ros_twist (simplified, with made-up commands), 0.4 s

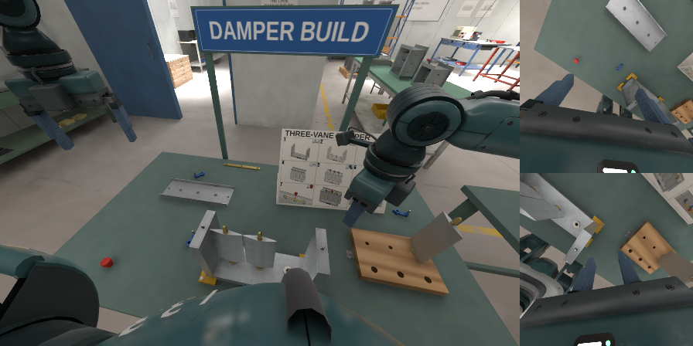R 354 -138 275, 1 1 -100, 79 -61 0, 40. L 361 407 383, 0 0 -100, 43 -90 0, 110. Base. Head 11 42. Camera 111 16 574, 73 14 -67, 19 -98 0

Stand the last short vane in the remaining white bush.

right_twist: {linear: {x: 0.065, y: -0.218, z: -0.012}, angular: {x: 0.00, y: 0.00, z: -0.72}}
right_gripper: {position: 0.040}
left_twist: {linear: {x: 0.000, y: 0.000, z: 0.000}, angular: {x: 0.00, y: 0.00, z: 0.00}}
left_gripper: {position: 0.110}
cmd_vel: {linear: {x: 0.000, y: 0.000}, angular: {z: 0.000}}
head: {pan: 0.00, tilt: 0.00}
